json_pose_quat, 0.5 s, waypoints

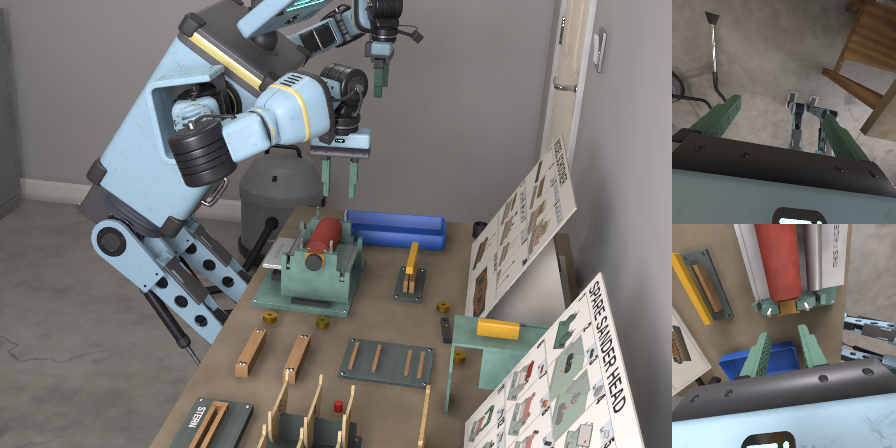R 387 -353 155, 1 -1 -100, -100 -6 -1, 39. L 385 281 211, 0 0 -100, 0 -100 0, 110. Base. Camera 631 -1960 752, -14 91 -38, 98 17 4
{"right": {"position": [0.387, -0.353, 0.155], "rotation": [0.002, -0.727, 0.687, -0.006], "gripper": 0.039}, "left": {"position": [0.385, 0.281, 0.211], "rotation": [0.001, 1.000, 0.000, 0.001], "gripper": 0.110}, "base": [0.000, 0.000, 0.000]}

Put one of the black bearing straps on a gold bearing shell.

{"right": {"position": [0.493, -0.277, 0.166], "rotation": [-0.028, -0.874, 0.481, -0.059], "gripper": 0.079}, "left": {"position": [0.386, 0.281, 0.211]}}
